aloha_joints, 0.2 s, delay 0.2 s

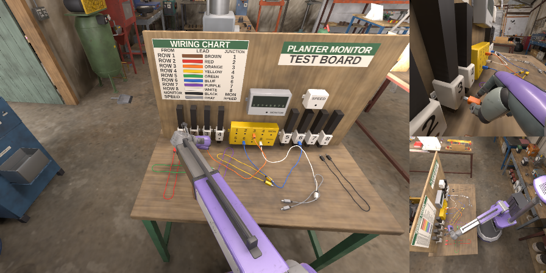R joints -13 79 204 -56 -77 141, 802 -1 937, 56 -23 -80, -25 -96 10, 0, tips 16 38 122, 16 62 122, 7 32 69, -8 28 63, -17 31 56. Torso joints 705. Base. Camera 39 156 1692, 72 -14 -67, -19 -98 0
[-0.229, 1.383, 0.204, -0.977, -1.348, 2.463, 0.00, 0.016, 0.038, 0.122, 0.016, 0.062, 0.122, 0.007, 0.032, 0.069, -0.008, 0.028, 0.063, -0.017, 0.031, 0.056, 0.705, 0.000, 0.000, 0.000]

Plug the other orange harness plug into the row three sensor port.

[-0.228, 1.386, 0.208, -0.967, -1.356, 2.446, 0.00, 0.017, 0.054, 0.115, 0.018, 0.049, 0.119, 0.007, 0.032, 0.069, -0.008, 0.028, 0.063, -0.016, 0.031, 0.056, 0.705, 0.000, 0.000, 0.000]
